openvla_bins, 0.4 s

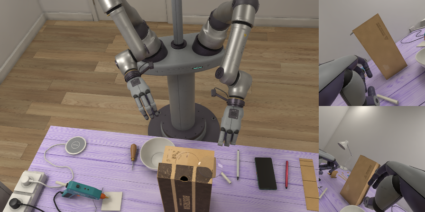R -22 24 1115, 40 89 19, 10 17 -98, 32, tips 17 27 137, 25 75 138, 5 76 138, -14 76 134. L 239 146 1107, -8 88 47, 24 -44 86, 5, tips 17 -32 112, 25 -70 114, 6 -36 98, -11 -31 88. Camera 1095, -9 -64 -76

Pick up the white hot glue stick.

150 141 128 125 84 108 77 128 128 128 128 128 128 128 128 128 128 128 128 132 159 134 140 183 135 13 128 128 128 128 128 128 128 128 128 128 128 128
